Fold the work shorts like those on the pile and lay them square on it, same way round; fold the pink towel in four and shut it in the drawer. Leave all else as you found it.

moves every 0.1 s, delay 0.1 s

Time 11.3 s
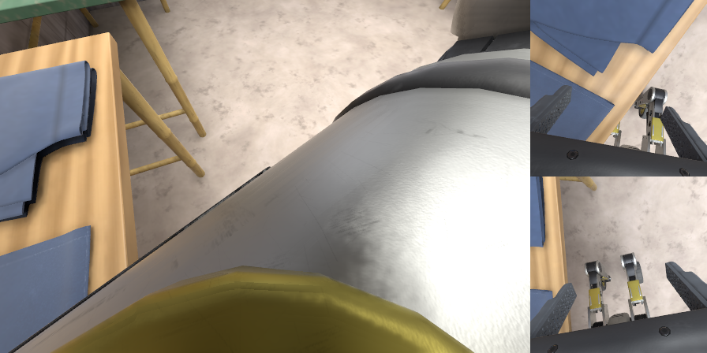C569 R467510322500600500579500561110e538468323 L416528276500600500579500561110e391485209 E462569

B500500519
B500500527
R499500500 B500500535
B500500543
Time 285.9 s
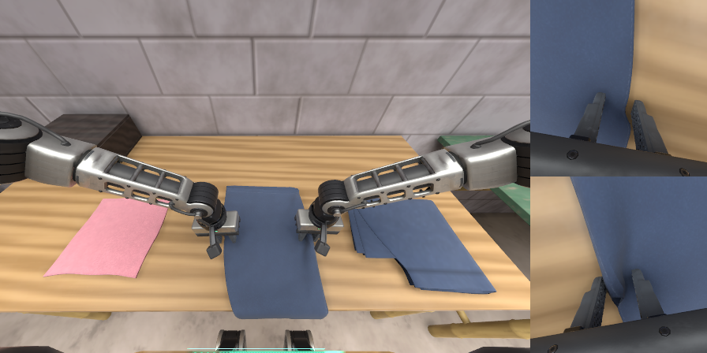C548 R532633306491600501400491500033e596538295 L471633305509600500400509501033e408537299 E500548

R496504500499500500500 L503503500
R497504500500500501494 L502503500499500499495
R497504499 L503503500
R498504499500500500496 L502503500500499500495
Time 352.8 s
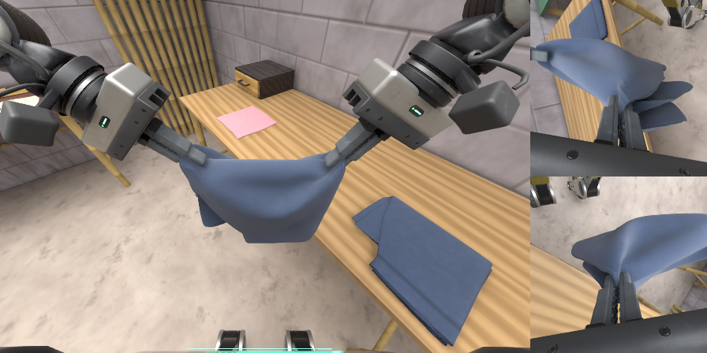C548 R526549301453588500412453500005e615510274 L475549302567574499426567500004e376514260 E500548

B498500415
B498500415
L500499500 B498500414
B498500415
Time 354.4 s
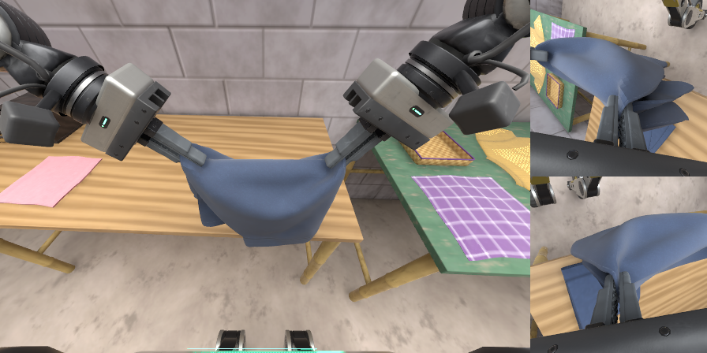C548 R527549301453588500412453500005e616510272 L475549302567574499426567500004e377514262 E500548

L499499499 B500500476
B500500484
B500500491
L499499500
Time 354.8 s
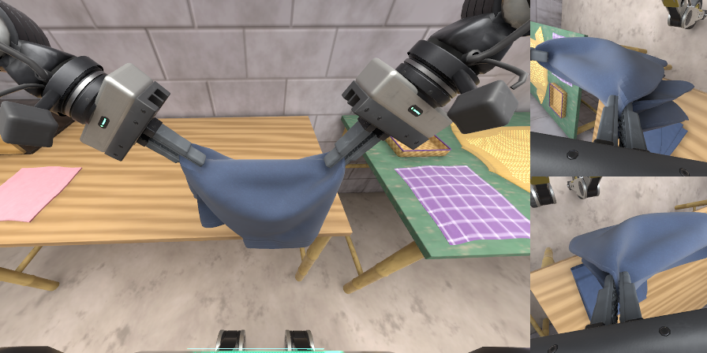C548 R526549301453588500412453500005e617510271 L475548301567574499426567500004e377514263 E500548

hold
R500500500
hold
hold
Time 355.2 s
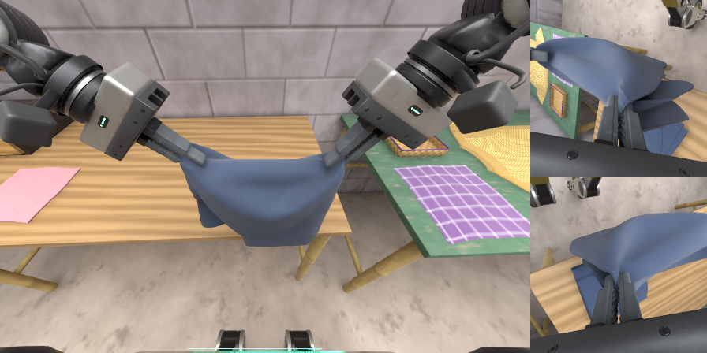C548 R526549301453588500412453500005e617510270 L475548301567574500426567500004e377514264 E500548

hold
L500500500
hold
hold
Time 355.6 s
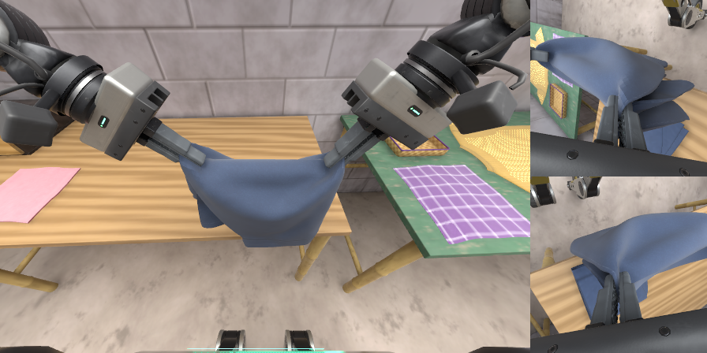C548 R526549301453588500412453500005e617510270 L475548302567574500426567500004e377514264 E500548

hold
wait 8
R500501500 L500501500
R500506500e500507500 L500506500e500507500
R500515500e500515500 L499514500e500515499
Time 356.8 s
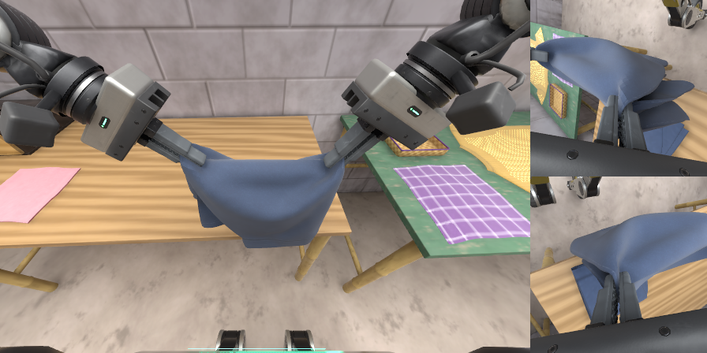C548 R526549301453588501412453500005e617510270 L475549302567574500426567500004e377514264 E500548

R500522500e500522500 L499521500e500522499
R500526500e501524500 L500526500e499525500
R500526500e501524500 L500527500e499524500
R501524500e501522499 L499524500e499522499
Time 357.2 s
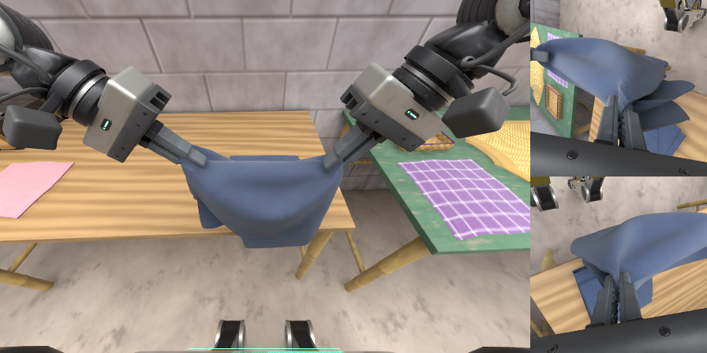C548 R526550301453588500412453500005e617509271 L475550301567574499426567500004e377514264 E500548

R501521500e500521499 L499520500e500521499
R500520500e500521500 L500520499e500521500
R500519500e500521500 L500520500e500521500
R500519500e500521500 L500519500e500521500
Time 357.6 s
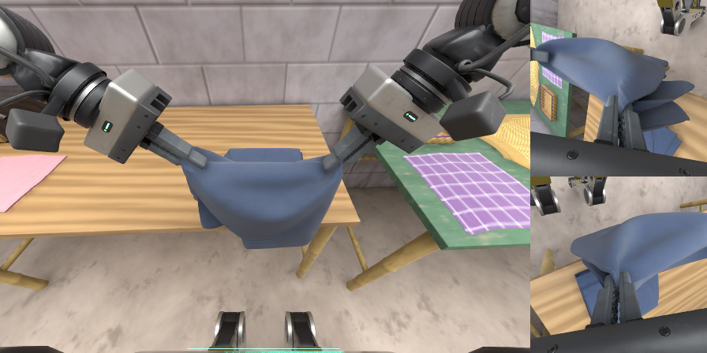C548 R526551301453588500412453500005e617510270 L475550301567574500426567500004e377514264 E500548

R500515500e500519499 L500515500e500519500
hold
L499501500
hold
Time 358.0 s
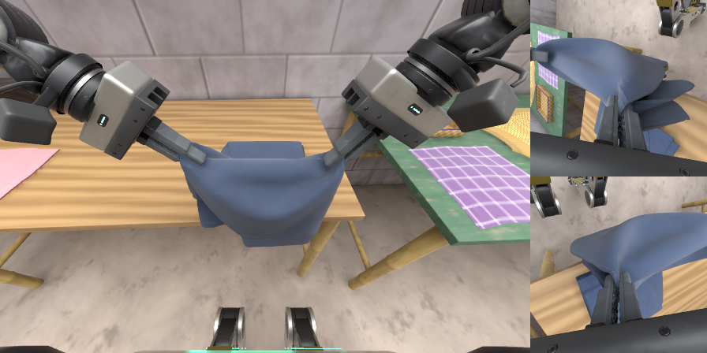C548 R526549301453588500412453500005e617510270 L475548301567574500426567500004e377514264 E500548

R501501500
L500501500
hold
hold
hold
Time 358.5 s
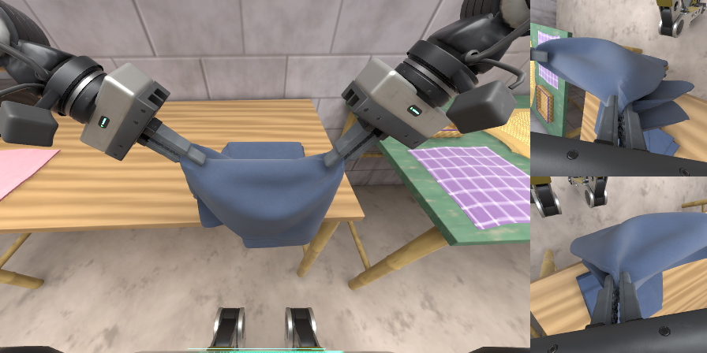C548 R526549301453588500412453500005e617510270 L475548301567574500426567500004e377514264 E500548

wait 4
R500507498498500500500 L499507499498500500500
R500513497495500500500 L499514498495500500500
R500517497494501500500 L499517498494501500500
R501516497494501500500 L499516498494501500500
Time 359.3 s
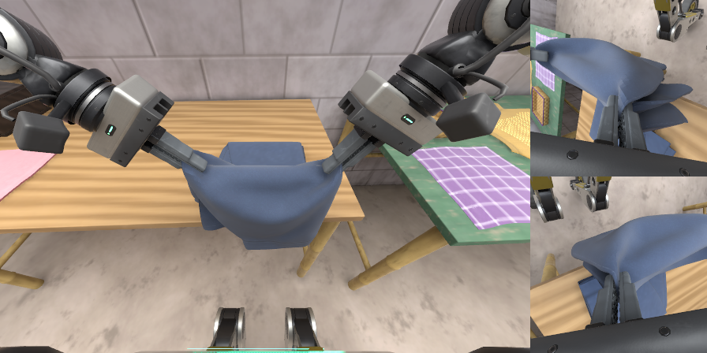C548 R526553301453588496412453502005e617511271 L475552301567574496426567497004e377515264 E500548

R501516496494501500500 L499516497494500500500
R501515497494501500500 L499517497494500500500
R500516497494500499500 L499517498495500500500
R500515497494500499500 L499515499495501500500
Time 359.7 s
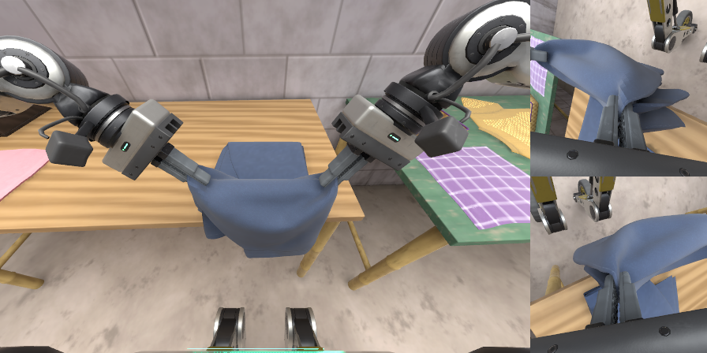C548 R526560299452587489412453507005e617514272 L475560300567573489426567492004e377518266 E500548

R501509498496501500500 L499509499
L499503499
hold
hold
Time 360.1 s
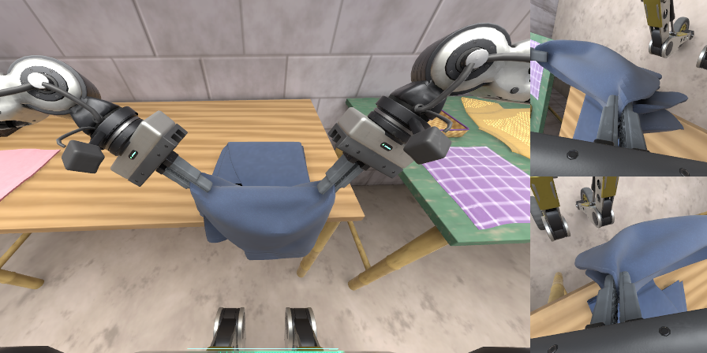C548 R526563299452587486412453510005e616516273 L474563299567573486426566490004e378519267 E500548

hold
hold
hold
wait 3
B506500500
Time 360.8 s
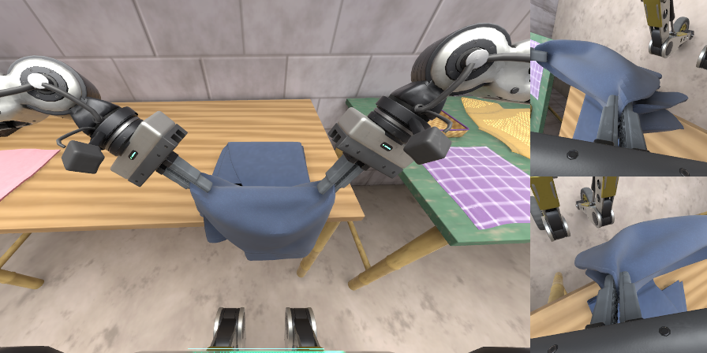C548 R526563299452587486412453510005e616516273 L474563299567573486426566490004e378519267 E500548

B520500500
B534500500
B540500500
B534500500
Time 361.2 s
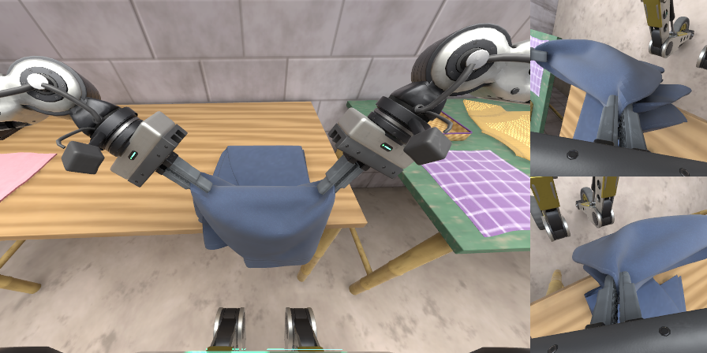C548 R526563299452587486412453510005e617516274 L474563299567573486426566490004e378519267 E500548

B518500500
hold
B499500500
hold
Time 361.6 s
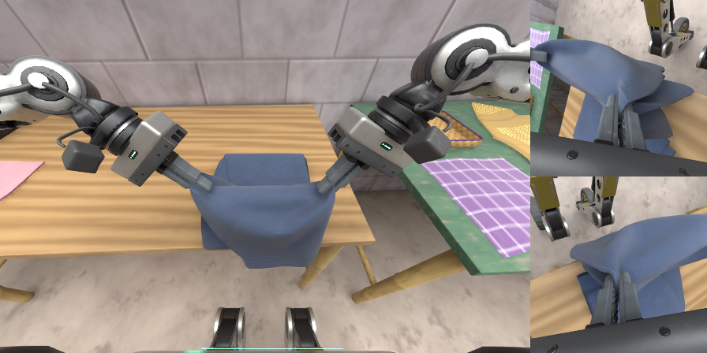C548 R526563299452587485412453510005e616516273 L474563299567573486426566490004e378519267 E500548

B502500500
B504500500
B506500500
B507500500
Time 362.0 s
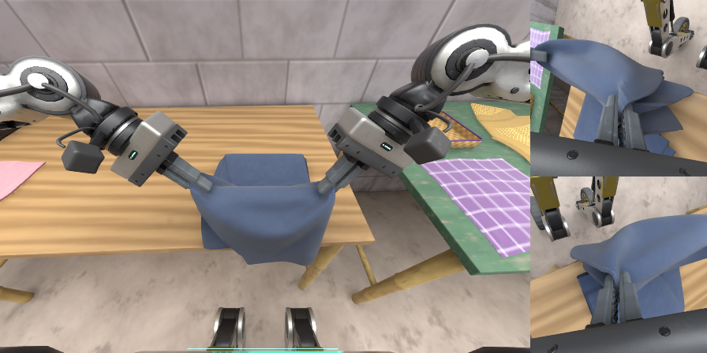C548 R526563299452587486412453510005e616516273 L474563299567573486426566490004e378519267 E500548

B507500500
B507500500
B508500500
B509500500
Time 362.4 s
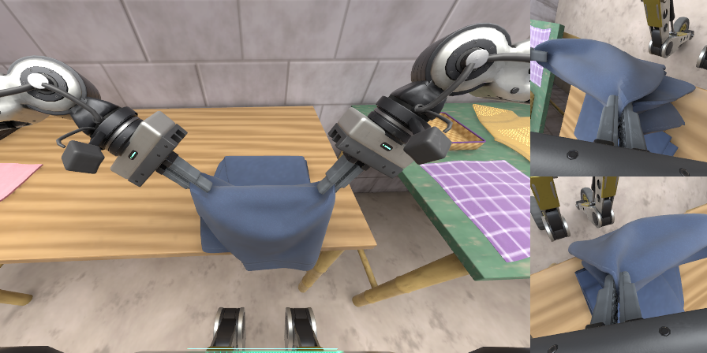C548 R526563299452587486412453510005e617516273 L474563299567573486426566490004e378519267 E500548

B509500500
B509500500
B510500500
B511500500
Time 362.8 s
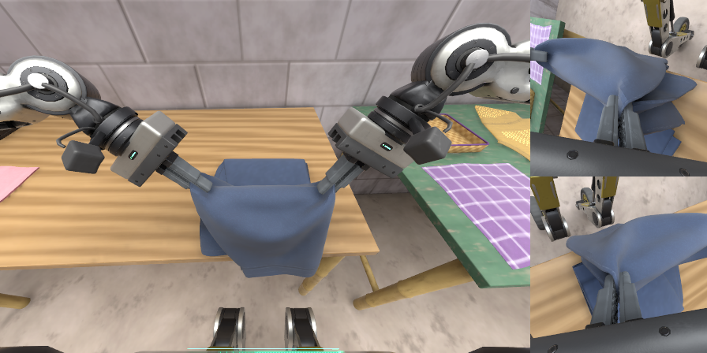C548 R526563299452587486412453510005e617516273 L474563299567573486426566490004e378519267 E500548

B511500500
B511500500
B511500500
B511500500
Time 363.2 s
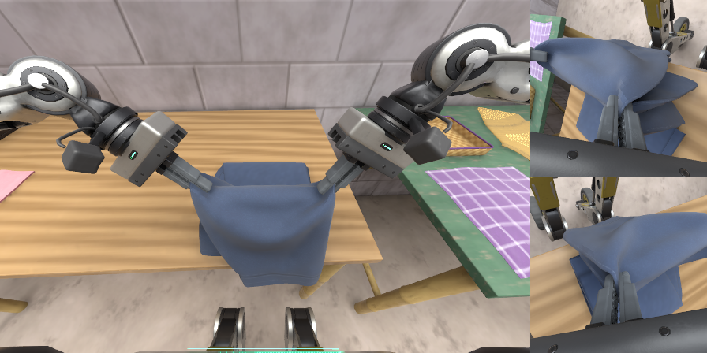C548 R526563299452587486412453510005e616516273 L474563299567573486426566490004e378519267 E500548

B511500500
B511500500
B510500500
B510500500
